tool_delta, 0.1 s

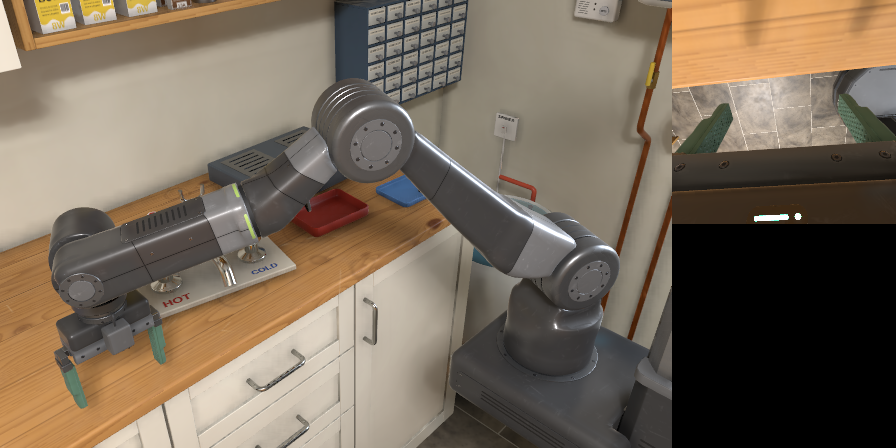R -318 627 621, 0 100 0, 73 0 68, 110. Camera 708, -1 52 85, 100 2 0

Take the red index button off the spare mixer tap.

hold
